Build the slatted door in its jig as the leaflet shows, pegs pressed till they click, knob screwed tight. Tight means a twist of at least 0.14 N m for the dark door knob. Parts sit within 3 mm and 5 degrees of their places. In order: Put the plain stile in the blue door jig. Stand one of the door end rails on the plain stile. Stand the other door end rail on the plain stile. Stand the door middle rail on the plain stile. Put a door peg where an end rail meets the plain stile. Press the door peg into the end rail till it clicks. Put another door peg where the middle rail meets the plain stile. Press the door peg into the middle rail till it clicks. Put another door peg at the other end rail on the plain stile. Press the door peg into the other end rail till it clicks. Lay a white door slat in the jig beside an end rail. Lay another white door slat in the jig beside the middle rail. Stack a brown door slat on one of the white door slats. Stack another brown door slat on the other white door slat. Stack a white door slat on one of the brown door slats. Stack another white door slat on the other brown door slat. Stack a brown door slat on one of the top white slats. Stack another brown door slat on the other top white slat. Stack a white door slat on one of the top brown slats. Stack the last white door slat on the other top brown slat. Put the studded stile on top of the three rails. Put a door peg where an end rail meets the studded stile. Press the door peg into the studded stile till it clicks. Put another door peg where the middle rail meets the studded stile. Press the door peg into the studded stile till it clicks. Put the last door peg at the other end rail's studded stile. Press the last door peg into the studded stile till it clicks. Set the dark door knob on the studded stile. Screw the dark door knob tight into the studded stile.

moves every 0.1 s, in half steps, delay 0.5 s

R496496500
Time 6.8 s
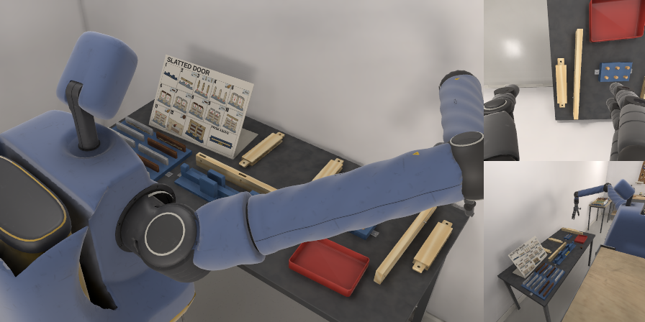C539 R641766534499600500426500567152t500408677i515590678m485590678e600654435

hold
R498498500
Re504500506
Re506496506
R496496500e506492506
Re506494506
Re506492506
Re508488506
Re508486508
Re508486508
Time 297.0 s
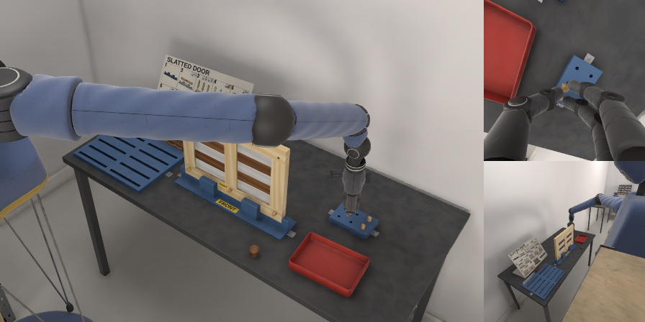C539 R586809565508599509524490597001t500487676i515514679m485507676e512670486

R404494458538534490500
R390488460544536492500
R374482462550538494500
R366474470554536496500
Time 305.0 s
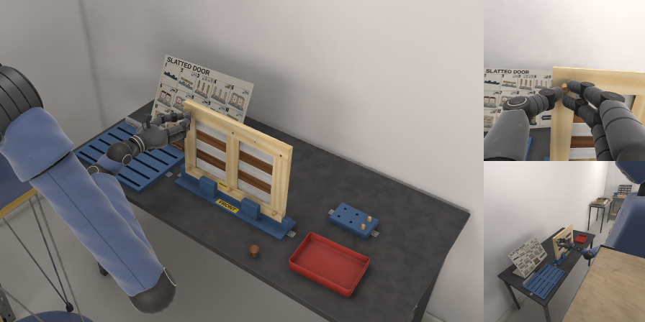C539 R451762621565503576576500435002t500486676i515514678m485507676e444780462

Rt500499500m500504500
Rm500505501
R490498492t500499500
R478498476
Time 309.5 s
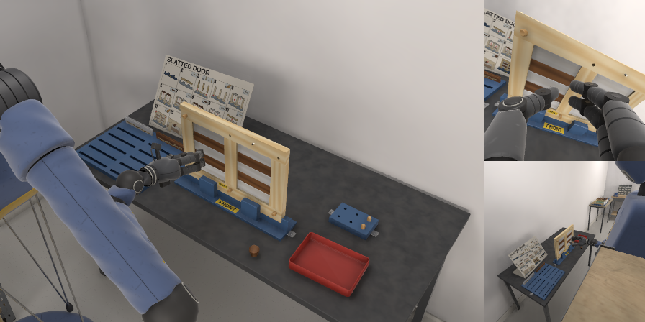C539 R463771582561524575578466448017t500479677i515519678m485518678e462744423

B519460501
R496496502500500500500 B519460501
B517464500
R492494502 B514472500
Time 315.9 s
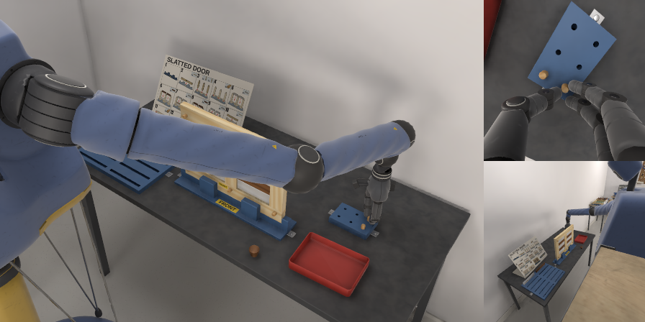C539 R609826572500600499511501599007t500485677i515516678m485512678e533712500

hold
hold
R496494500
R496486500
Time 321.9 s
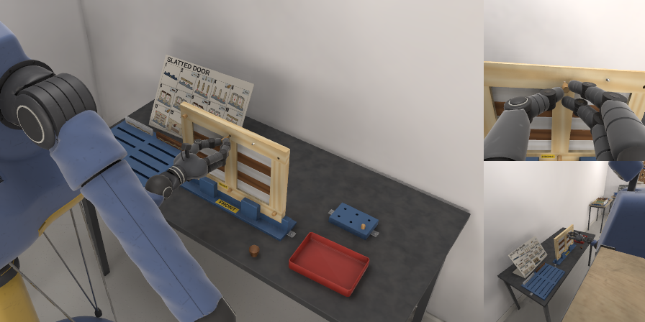C539 R484762587563500577577500437000t500488676i515516678m485506676e482762428

hold
hold
hold
hold
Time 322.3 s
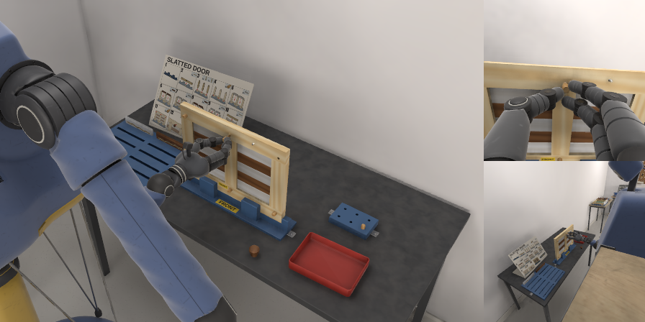C539 R485763589563500577577500437000t500488676i515516678m485506676e482762429

R502496508500500502500
R508496514498500502500
R510494518496500502500
R508496514496500502500t500502499i500495498
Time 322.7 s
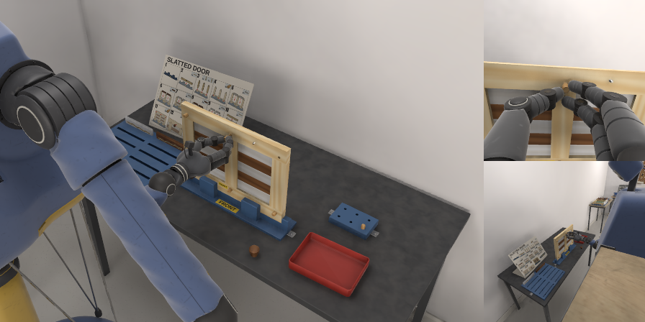C539 R486763590563500577577500437001t500488676i515516677m485506676e483762430

R502496508t500501500i500498500
R500496504t500499500i500501500m500501500
Rt500498500i500502500m500503500
Rt500497500i500503500m500504500
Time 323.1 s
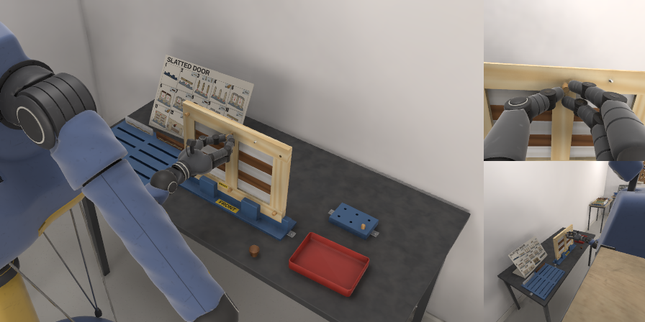C539 R487763591564501577577500436001t500488676i515516677m485506676e483762431

Rt500497500i500503500m500504500
hold
Rt500497500i500501500m500505501
R494498496i500498500m500506502
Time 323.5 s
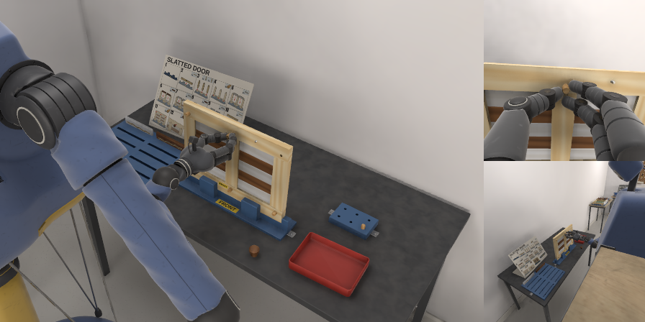C539 R488762593564503577577500436003t500486676i515517678m485507676e484763432

R484498484i500497500
R474498468
R470496460i500499500
R476496460m500502500e486486458
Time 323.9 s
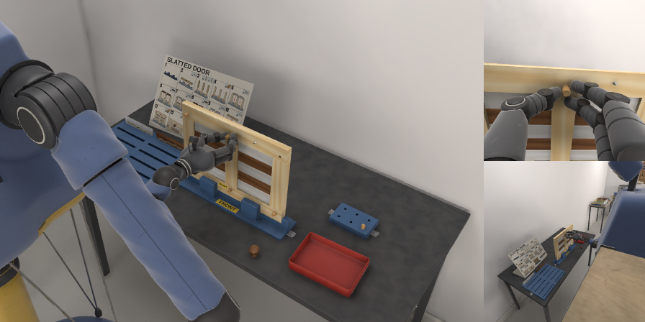C539 R488762593563503577577500436010t500483676i515520678m485511676e484763432

R498492466502500500500e490478454
R518490476504500500500e506468462
R526490496
R522494514
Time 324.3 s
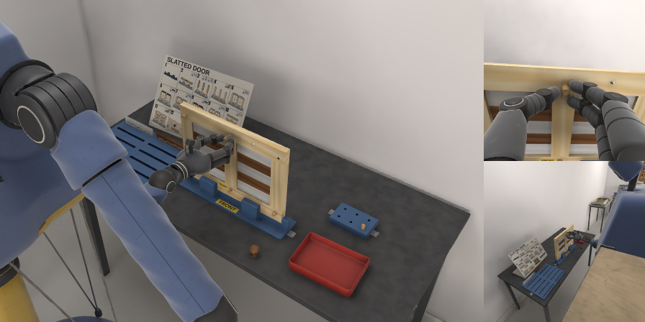C539 R485762588563503577577500437012t500482676i515517678m485516678e482762428

R514496520
R510496520
R508496518
R510496516
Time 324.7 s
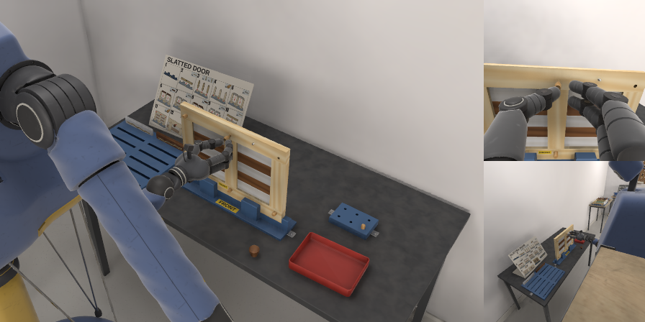C539 R487761583563502578577501437013t500482676i515517678m485517678e482758422

R512496518
R512496520t500498501
R512496520
R514496518t500496502
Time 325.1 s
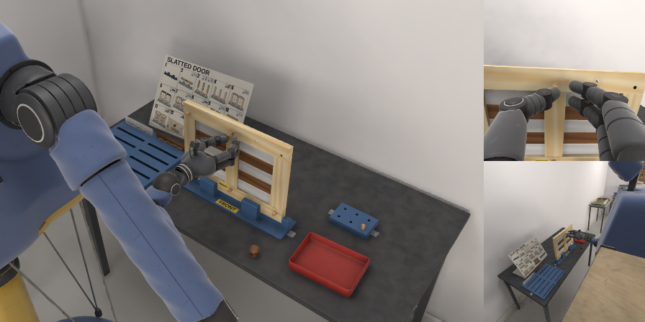C539 R490761587563502577577501437013t500482676i515517678m485517678e483758424

R510496514t500495502
R508496510t500494503
hold
Rt500492504
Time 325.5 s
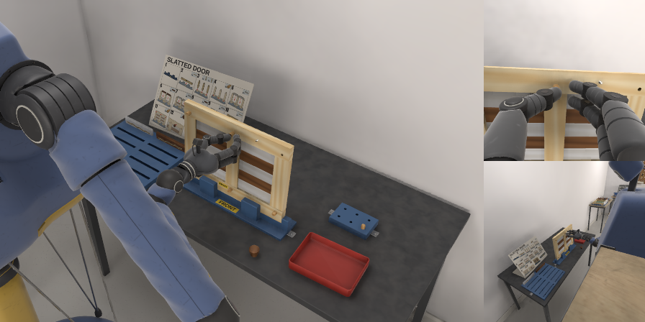C539 R492761590563502578578501437011t500484675i515517678m485517678e484759426

R506496508
R494496490t500491504
R478496470t500489504i500501500m500501500e490494478
R462498450t500491503e484488462
R456502434498502498500t500499500e484478450
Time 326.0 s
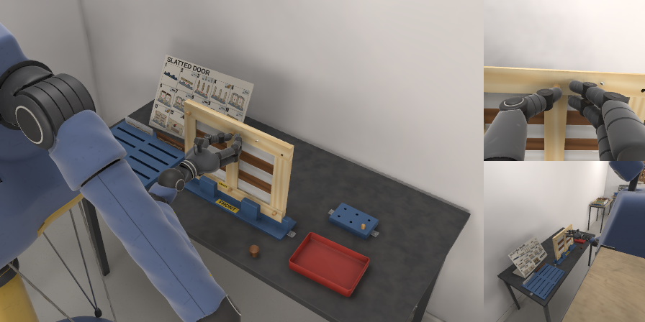C539 R492761590562502578578501438010t500485675i515517678m485517678e485758427

R478514426486500492500t500505498
R514528428474498486500
R550544436462496482500e554390438
R574552442454494480500
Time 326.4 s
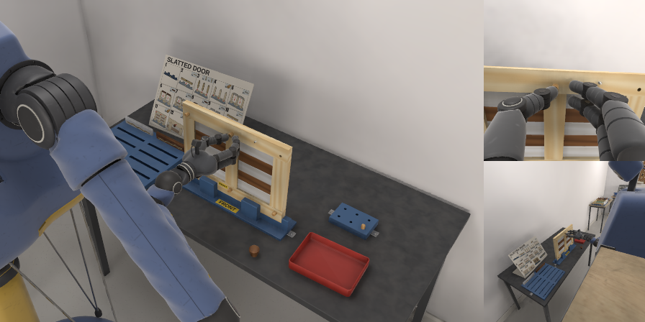C539 R489761585563502578578501437021t500475679i515518678m485518678e483758423

R580550448452492480500
R580546454452490480500
R578542458450488482500
R576538460450486484500
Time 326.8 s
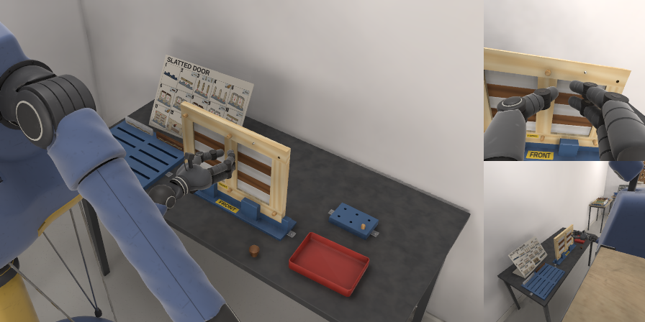C539 R490767570562510578578484440017t500479677i515518678m485518678e488743410

R576534462450484484500
R578534464448480484500
R584532466444476484500
R588532468442472484500
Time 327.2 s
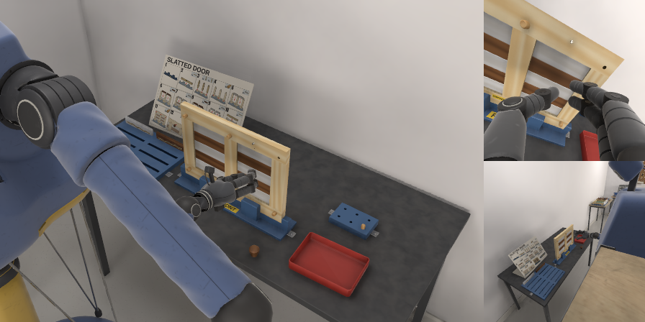C539 R507778560559527576578455456016t500479677i515518678m485518678e503715406

R590530480446470488500
R590528490448470490500
R588526498450470492500
R586524506454468494500
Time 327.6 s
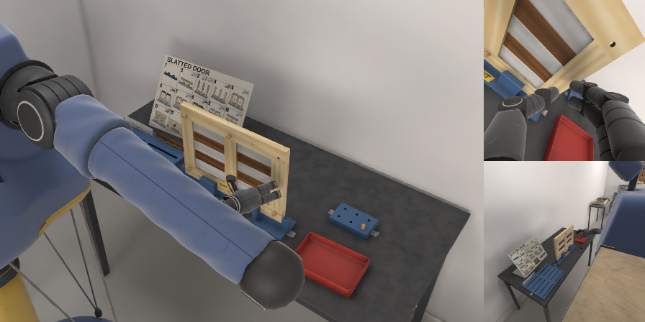C539 R524787553554547570574434487016t500479677i515518678m485518678e515686407

R586522514456468498500
R586520518458470500500
R582516520462472500500
R576514522464472502500
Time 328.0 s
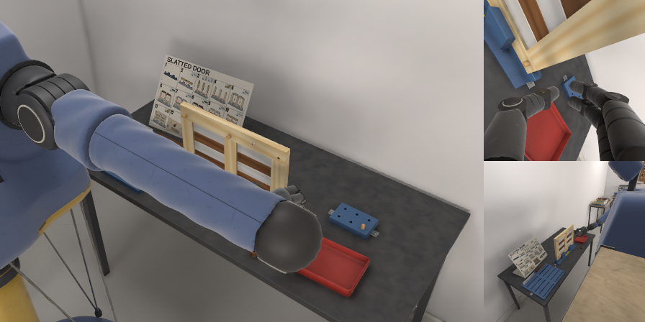C539 R543794550546566560565430527016t500479677i515518678m485518678e518670409

R572514524464474504500
R566510522466476506500
R560508520470476506500
R558506518472476506500
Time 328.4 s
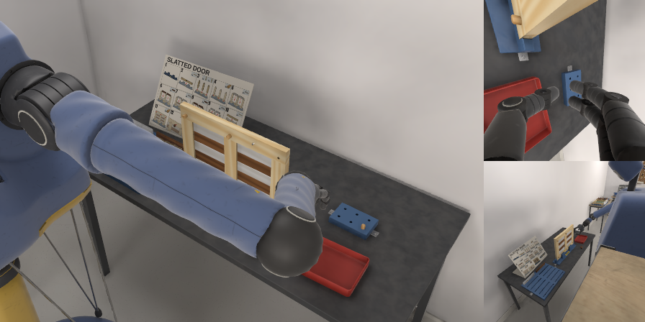C539 R562800553535580549554440559016t500479677i515518678m485518678e519681413

R556506518470476506500
R556506518470476508500
R556508518472476510500
R556510516472478512500
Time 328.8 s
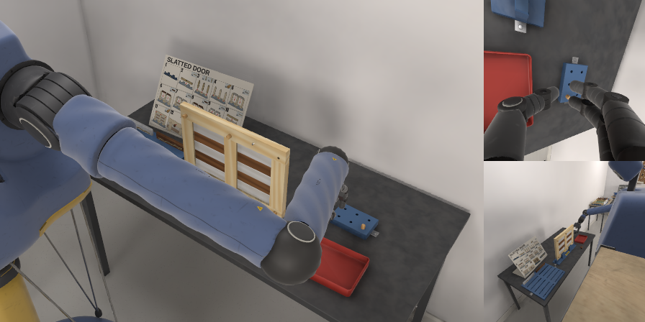C539 R577803557525590535543457580016t500479677i515518678m485518678e522700425

R556510516472478512500
R552518516474478510500
R544532514476480510500e524494634
R536542510480482508500e524478622
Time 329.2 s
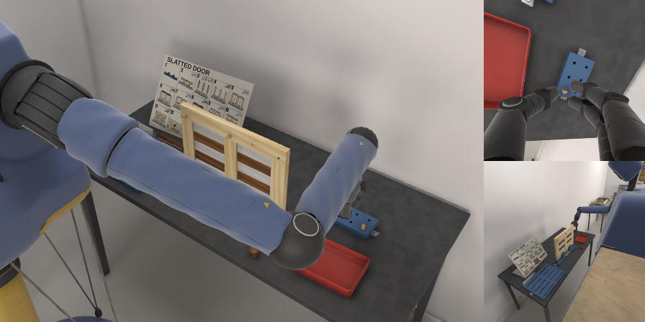C539 R587804559515596523531474591016t500479677i515518678m485518678e526708440

R522536506486488504500e514480584
R508530502e506488544
R498518500e502496520
hold
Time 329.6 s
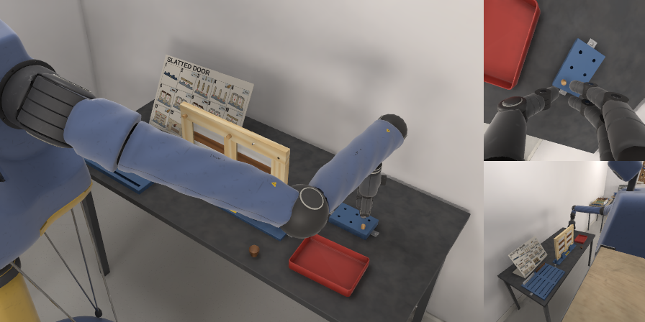C539 R600809562502600506516494598016t500479677i515518678m485518678e533712472

hold
hold
hold
hold
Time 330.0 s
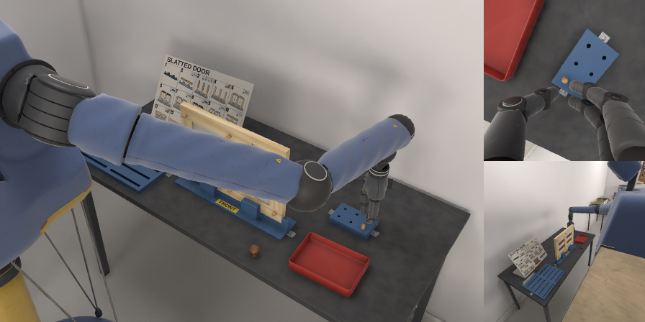C539 R603816563499600500511500599016t500479677i515518678m485518678e535708482

hold
R498496500
hold
hold
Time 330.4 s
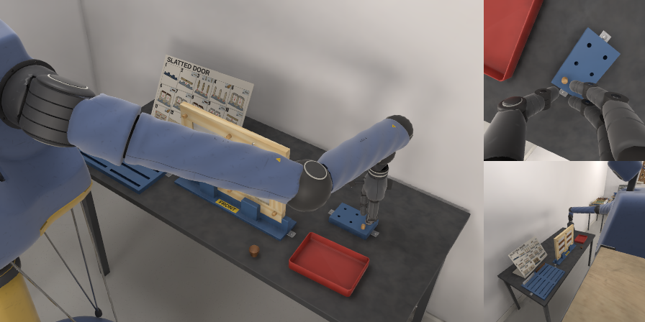C539 R603816563500600500511500599016t500479677i515518678m485518678e535708482

hold
R494512498e500502510
R490530498502500500500e500502508
R492536498e500506514
R496532498
R496526498
R496520498t500505500i500496500m500497500
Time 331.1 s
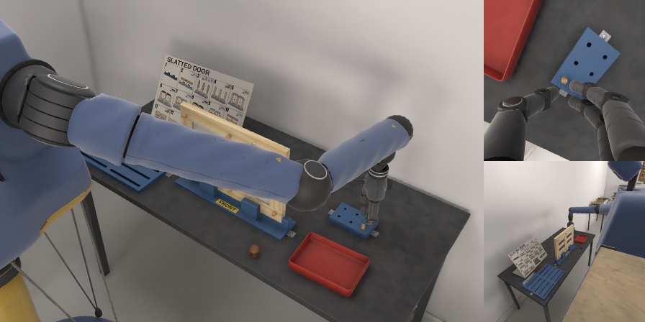C539 R603818563500600500511500599016t500479677i515518678m485518678e535708482

R496508500m500496500
Rt500505500i500496500m500496500
Rt500505500i500495500m500496500
Rt500505500m500496500
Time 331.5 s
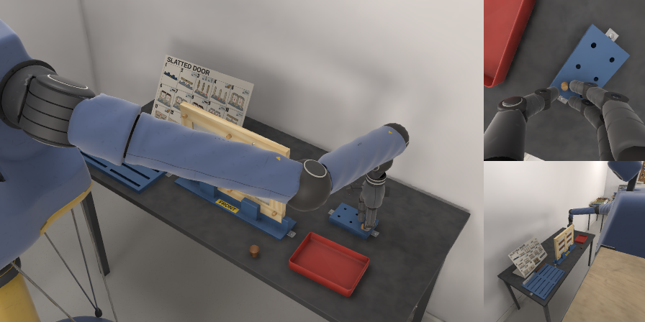C539 R603825563500600500511500599016t500479677i515518678m485518678e535710483

Rt500501500i500501500m500496500
Rm500496500
Rm500496500
Rm500496500
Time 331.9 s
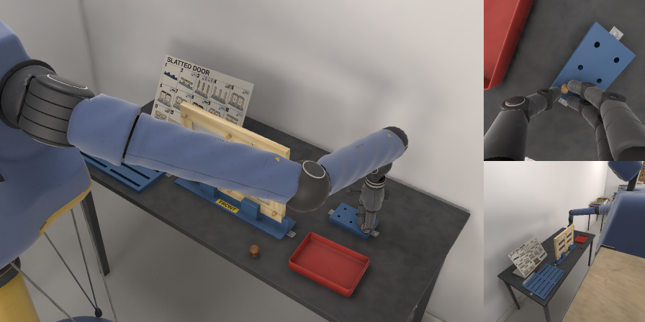C539 R603826562500600500511500599009t500483677i515515678m485515678e535710483

Rt500504498i500497499m500499499
Rt500507497i500494498m500498498
hold
R496500500
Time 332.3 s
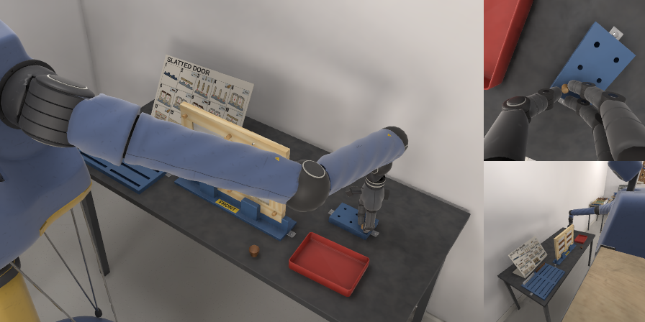C539 R603826562500600500511500599006t500484677i515515678m485510678e535710483

Rt500505499
hold
hold
R496492500
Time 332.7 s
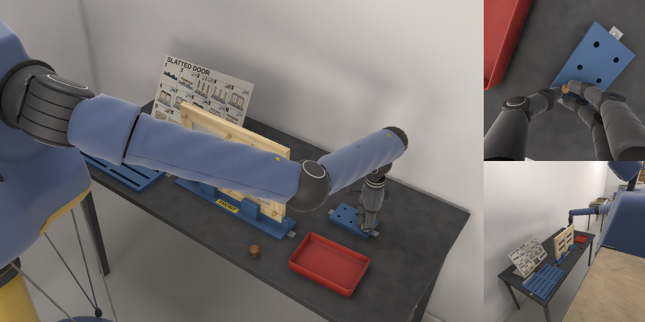C539 R603827563500600500511500599002t500486676i515514678m485507676e535710483

R496482500
R498474500
R498468500
R496452500e506480500
R490438498502504498500e508470482
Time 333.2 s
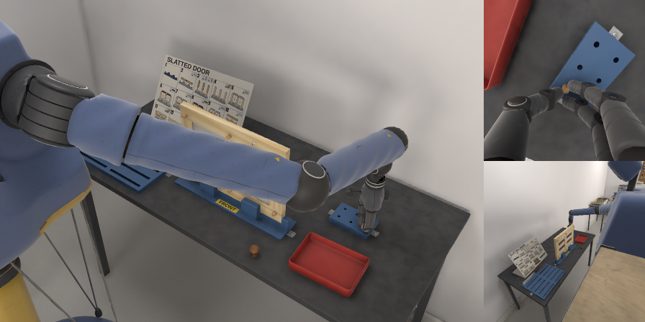C539 R603826562500600500511500599001t500487676i515515678m485507676e535710483

R476436494512514492500
R460444486522524488500
R448452482528530486500
R440458482534536486500
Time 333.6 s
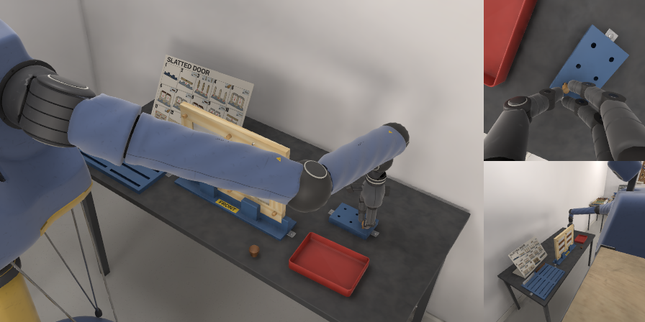C539 R603822562500600501511499599001t500487676i515515678m485507676e535709482

R434466482538538486500i500493498
R430466482544540488500
R426464482546540490500
R424462482548542492500
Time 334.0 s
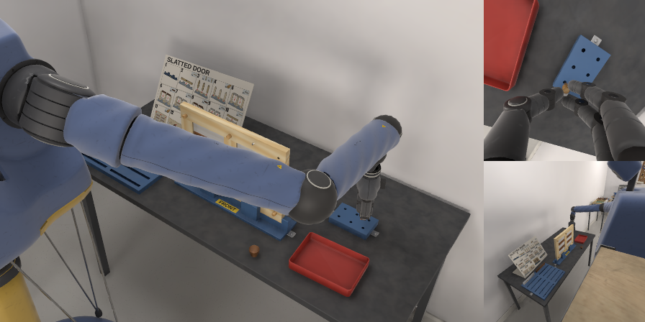C539 R597810561507599510523489597001t500487676i515515678m485507676e535703466

R420462482552542496500
R416458480556542500500
R416456478556540504500
R418456478556538506500
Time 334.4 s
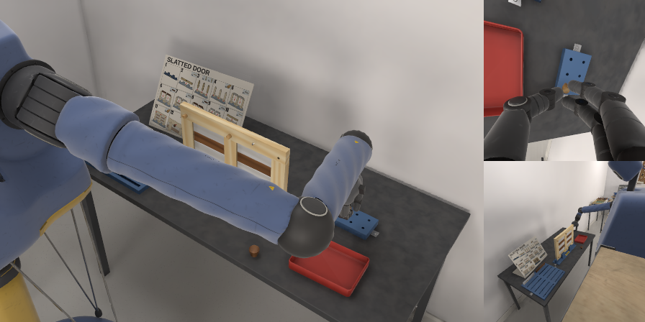C539 R583802558525591533548459578001t500487676i515515678m485507676e527691430

R420458478556536508500
R420456478558534512500
R420456478560532516500
R418456478562530518500
